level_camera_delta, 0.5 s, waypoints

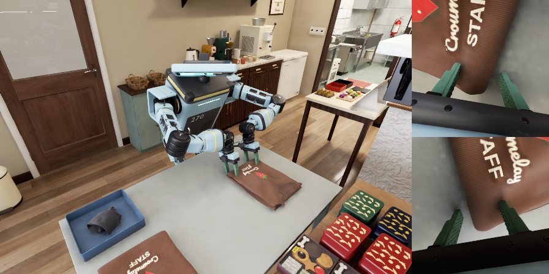R 150 824 993, 21 95 -23, 63 -31 -72, 62. L 281 824 1097, 21 95 -23, -62 31 72, 65. Base. Camera 1649, 0 51 86, 100 0 0

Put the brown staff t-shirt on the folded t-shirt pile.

R507501492489500490475 L507501492487500490472
